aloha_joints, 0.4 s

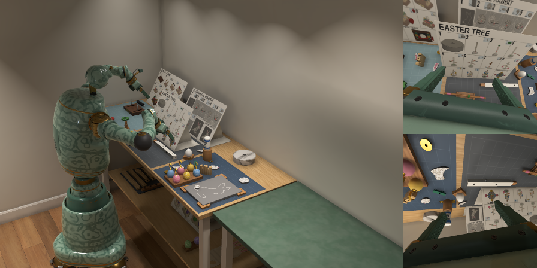R joints 104 67 -87 139 90 -77 -109, 463 -188 201, 51 31 -80, -48 87 3, 110. L joints 125 64 -86 134 111 -105 -76, 480 245 311, 62 -2 -78, 0 -100 2, 110. Torso joints 248. Base. Camera -293 -2509 1368, 35 83 -43, 92 -39 0
[2.181, 1.120, -1.507, 2.345, 1.945, -1.826, -1.334, 1.00, 1.813, 1.172, -1.523, 2.433, 1.573, -1.345, -1.904, 1.00, 0.248, 0.000, 0.000, 0.000]

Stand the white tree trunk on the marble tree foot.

[2.181, 1.120, -1.507, 2.346, 1.944, -1.826, -1.333, 1.00, 1.755, 1.174, -1.530, 2.437, 1.502, -1.270, -1.975, 1.00, 0.248, 0.000, 0.000, 0.000]
